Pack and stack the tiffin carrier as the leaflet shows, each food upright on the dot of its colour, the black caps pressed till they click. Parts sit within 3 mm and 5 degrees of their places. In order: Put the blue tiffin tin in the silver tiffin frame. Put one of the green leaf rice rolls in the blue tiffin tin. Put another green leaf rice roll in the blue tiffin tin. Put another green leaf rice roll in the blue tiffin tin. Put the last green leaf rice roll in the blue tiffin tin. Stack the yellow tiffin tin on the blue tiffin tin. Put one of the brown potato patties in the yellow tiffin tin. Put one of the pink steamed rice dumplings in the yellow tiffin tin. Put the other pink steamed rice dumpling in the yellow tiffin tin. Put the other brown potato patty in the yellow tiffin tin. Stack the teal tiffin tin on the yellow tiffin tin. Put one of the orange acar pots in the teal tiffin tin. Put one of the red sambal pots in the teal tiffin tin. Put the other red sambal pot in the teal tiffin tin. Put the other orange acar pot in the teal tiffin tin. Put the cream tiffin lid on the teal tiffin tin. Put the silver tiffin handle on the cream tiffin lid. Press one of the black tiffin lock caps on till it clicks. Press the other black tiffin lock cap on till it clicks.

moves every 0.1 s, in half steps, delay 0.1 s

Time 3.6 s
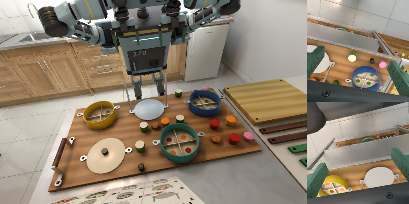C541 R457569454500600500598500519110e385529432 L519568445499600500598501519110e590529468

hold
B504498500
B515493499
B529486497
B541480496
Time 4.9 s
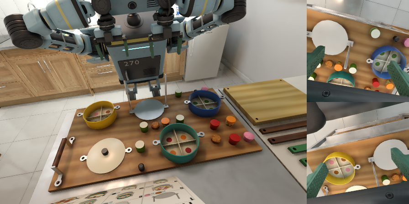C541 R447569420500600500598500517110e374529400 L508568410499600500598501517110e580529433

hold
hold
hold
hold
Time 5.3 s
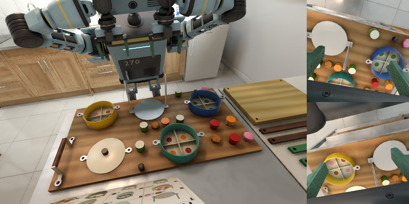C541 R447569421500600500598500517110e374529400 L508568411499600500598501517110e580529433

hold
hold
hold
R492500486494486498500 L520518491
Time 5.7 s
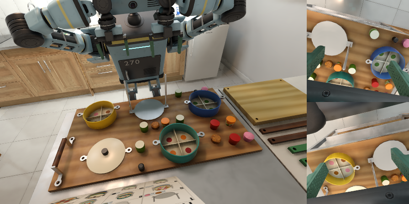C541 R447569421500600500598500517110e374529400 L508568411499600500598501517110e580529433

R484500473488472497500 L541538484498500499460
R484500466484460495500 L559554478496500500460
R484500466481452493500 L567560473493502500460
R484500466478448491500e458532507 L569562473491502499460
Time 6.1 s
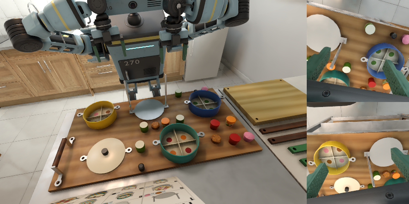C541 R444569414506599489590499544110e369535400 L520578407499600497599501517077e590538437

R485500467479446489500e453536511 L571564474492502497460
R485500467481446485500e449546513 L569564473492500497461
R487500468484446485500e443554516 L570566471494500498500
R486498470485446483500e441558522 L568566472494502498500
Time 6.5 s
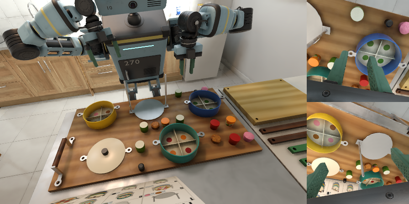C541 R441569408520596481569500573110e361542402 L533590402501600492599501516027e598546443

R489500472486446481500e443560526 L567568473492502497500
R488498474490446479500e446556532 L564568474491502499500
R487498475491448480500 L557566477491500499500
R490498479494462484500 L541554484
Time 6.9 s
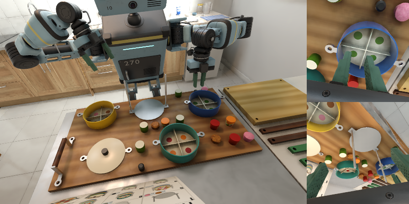C541 R439569402542590485534500594110e349554407 L548606396501599487599501515024e605556451

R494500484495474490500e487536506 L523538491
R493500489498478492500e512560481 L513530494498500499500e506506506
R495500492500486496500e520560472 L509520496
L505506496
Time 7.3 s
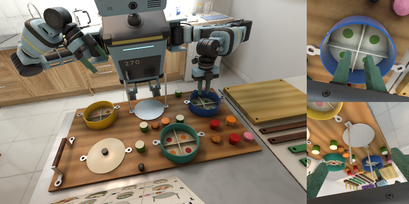C541 R437568399552585493514500599110e347568407 L553614394502599484599500515024e607561455

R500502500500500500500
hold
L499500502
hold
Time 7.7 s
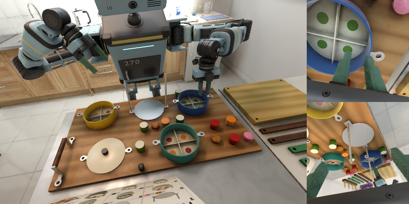C541 R437568399552585493514500599110e347568407 L553615394502599484599500515024e607561455

L494502501
L477502507
L458508511
R498500499 L445520512500502500500
L445532512
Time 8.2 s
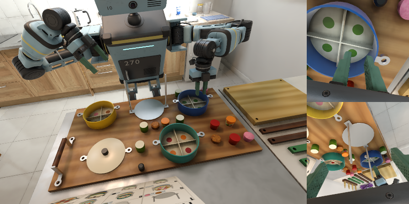C541 R437568399552585493514500599110e347568407 L548615395502599484599500515024e606561453

L461548509
L478556505499500502500
L492552502
L497538501e499510497
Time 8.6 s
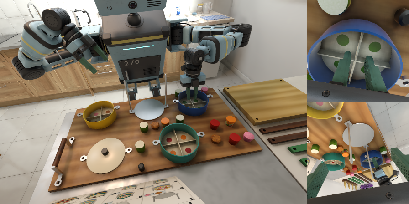C541 R437568398551585493514500599110e347568407 L539626397502599484599501514024e603566446

L500520500
hold
hold
L502498501500500500476
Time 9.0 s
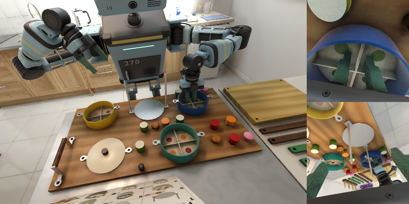C541 R437568399552585493514500599110e347568407 L539630397502599484599501514024e603566446

hold
L500500500
hold
hold
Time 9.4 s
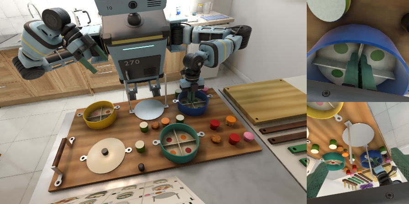C541 R437568399552585493514500599110e347568407 L539630397502599484599501514002e603566446

hold
L500468500
L500432500
L500404500
L500394500
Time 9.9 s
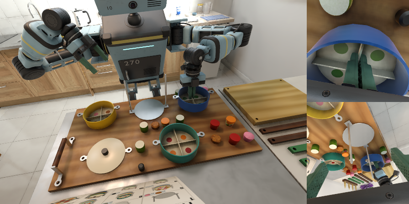C541 R437568398552585493514500599110e347568407 L539620397501599484599501514002e603563447

L500388500e496448507
L500386500e492446505
L500388500e487448501
L493392500
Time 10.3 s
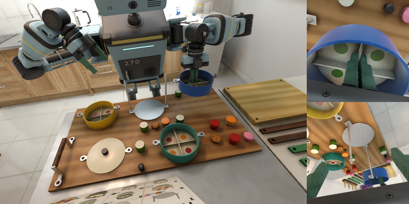C541 R437568398552585493514500599110e347568407 L539593397501599484599501514002e602550448

L466406497
R500500500 L437422495
L411448495
L396468496e430454439
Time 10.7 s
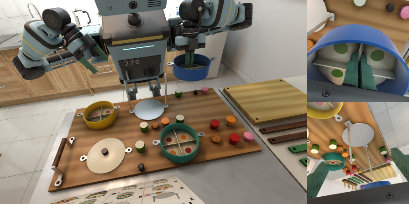C541 R437568399551585493514500599110e347568407 L530577397501599484599501514002e596542443

L390478494500498500500e422454441
L391478493e414456445
L392480495e412466449
L392480495e409468457
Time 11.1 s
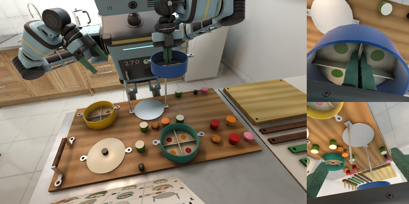C541 R437569398551585493514500599110e347568407 L506572395502599485599500515002e579532430

L397492494e410474462
L408510496500498500500e420488466
L436544497e447508471
L466574497e477524476
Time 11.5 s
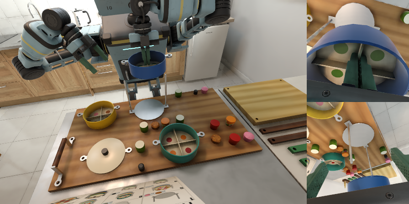C541 R437568399552585493514500599110e347568407 L485572394502599485599500516002e560527421

L489578498
L498566499
L500540500
hold
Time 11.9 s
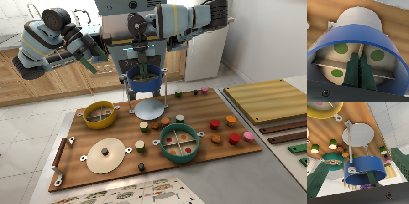C541 R437569398551585493514500599110e347568407 L482588394502599485599500516002e557534416

hold
L502498501
hold
hold
L500504500
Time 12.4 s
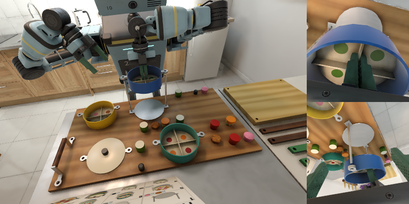C541 R437569398552585493514500599110e347568407 L482588394502599484599500516002e557534416

L500508500497500501500
L501510498
L503512499
L500514500
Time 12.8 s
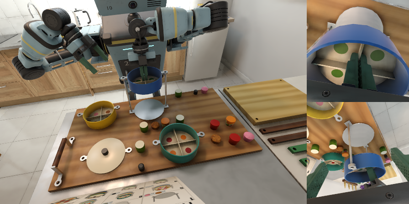C541 R437569399552585493514500599110e347568407 L482590394502599483599501516002e557535416

L500518500
L500532500
L500548500
L500560500e498524489
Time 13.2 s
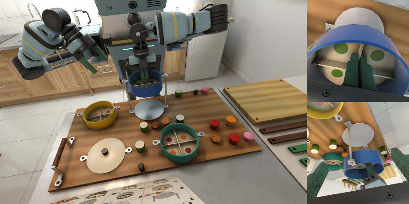C541 R437569399552585493514500599110e347568407 L483596394502599483599501516002e557539414

L498570499e494530487
L498574499e492534486
L498574499e492536486
L498572499e494536487
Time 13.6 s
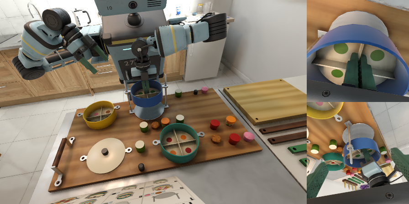C541 R437569399551585493514500599110e347568407 L483610394502599484599501516002e557544412

L500570500e496538488
L498556499e495534490
L498540499e495522492
L498522499e497510498
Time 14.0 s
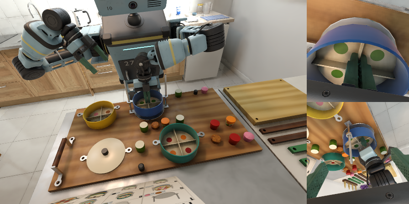C541 R437568399552585493514500599110e347568407 L482626394502599484599501516003e555553409

hold
hold
hold
L498502499
L498506499500500500513
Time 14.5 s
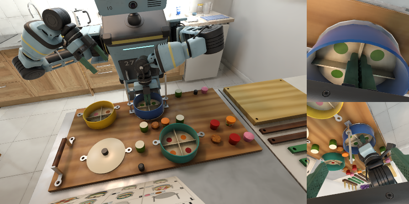C541 R437568399551585493514500599110e347568407 L483628394502599484599501516002e555553409

hold
hold
hold
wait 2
L500470500
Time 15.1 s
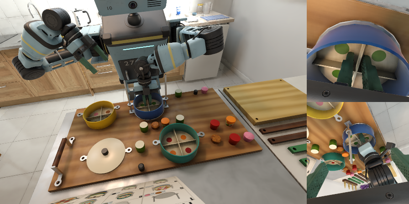C541 R437568399552585493514500599110e347568407 L482628393502599484599501516015e555554409

L502440501500500500540
L505416496502498501500
L509408489504496500500e514452519
L517410477507496500500
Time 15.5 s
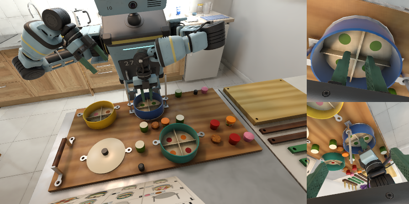C541 R437568399552585493514500599110e347568407 L483615393501599484599501517041e557545412

L524424463507496500500
L536450443506496502500
L548476428506496502500
L555502421508496503500e518516502
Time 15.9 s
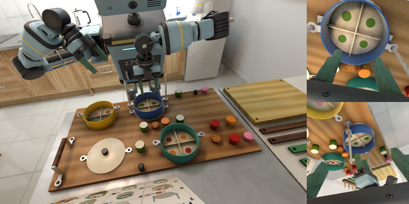C541 R437568399552585493514500599110e347568407 L488601385501599489598501520055e560542414

L556520422509496501500
L564534429506496502500
L571540441506494502500
L578546459506494502500
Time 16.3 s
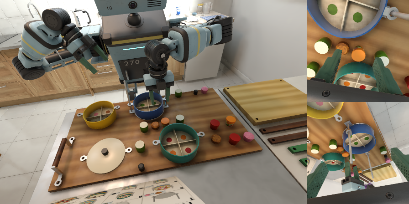C541 R437569398552585493514500599110e347568407 L503605367500600495597501523055e566550414

L579550477504496500500
L568544493504498500500e540520516
L551534502
L528520504
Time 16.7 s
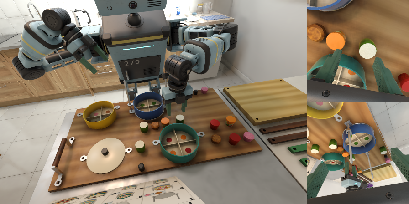C541 R437569398552585493514500599110e347568407 L519615363499600500597501526055e574555417

hold
hold
hold
L500522500500498500497
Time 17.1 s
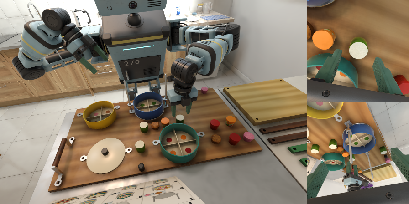C541 R437568399552585493514500599110e347568407 L521617364500600500597501526055e575556418

L501544498500498500496
L501550498
L498542499500500500497
L500524500
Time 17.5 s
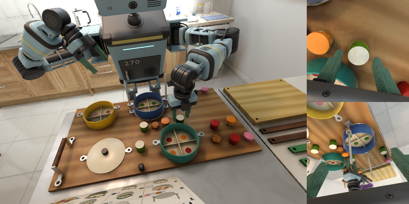C541 R437569398551585493514500599110e347568407 L521625363500600500596500527048e575561417

L500508500500500500497
hold
L500500500500500500497
hold
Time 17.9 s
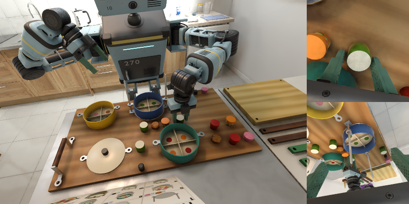C541 R437568399552585493514500599110e347568407 L521627363500600500596500526042e575561417

L500500500500500500497
hold
L500500500500500500497
hold
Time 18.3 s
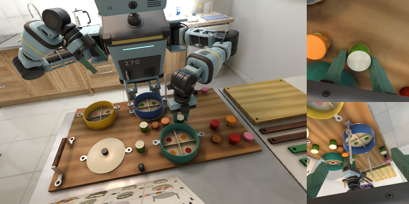C541 R437568399552585493514500599110e347568407 L521627363500600500596500526037e575561417

L500500500500500500497
hold
hold
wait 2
L500500500500500500497
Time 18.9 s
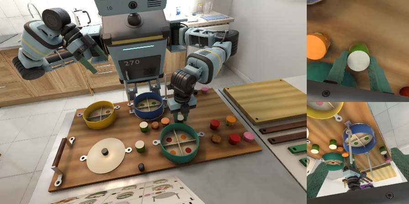C541 R437569399552585493514500599110e347568407 L521627363500600500596500526034e575561417

L500500500500500500496
L500500500500500500509
L500500500500500500497
L500500500500500500496
L500500500500500500509
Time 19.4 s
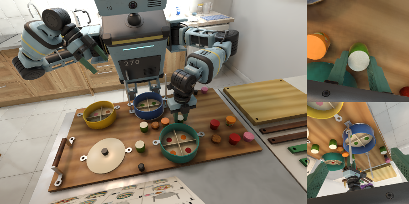C541 R437569399552585493514500599110e347568407 L521627363500600500596500526032e575561417

L500500500500500500497
hold
L500500500500500500496
L500500500500500500509
L500500500500500500509
L496482500500496500500
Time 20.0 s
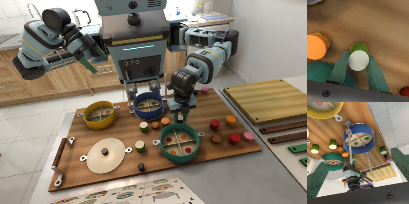C541 R437569399552585493514500599110e347568407 L521627363500600500596500526031e575561417

L488452497500490500500
L469432497500478500500e477458492
L439430499500462500500
L424434516500450500500
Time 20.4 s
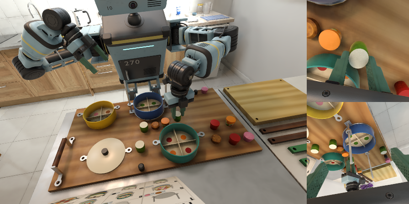C541 R437568399552585493514500599110e347568407 L514615363500600499590501543031e570554415

L422446545500448500500
L428458568500450500500
L436472578502452501500e482462503
L448492567502458501500e483472501
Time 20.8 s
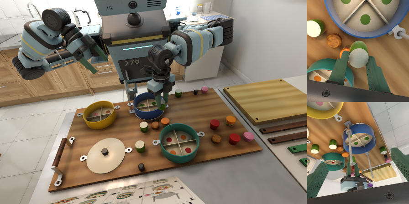C541 R437569399552585493514500599110e347568407 L498605375499600499568501573031e564546414

L465520544500472500500
L482530524500484500500
L495516508
hold
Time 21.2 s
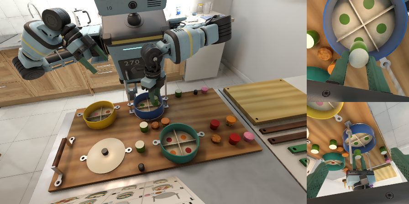C541 R437569398552585493514500599110e347568407 L493609382500600499557501582031e563546413

hold
L500500500
L503514499
L506540499
L506558499
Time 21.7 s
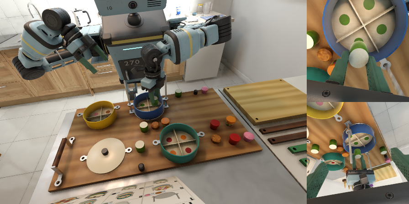C541 R437568399552585493514500599110e347568407 L493611382500600499557501582031e563548413

L503558499
L500542500
L499522502
L500508500500500500512
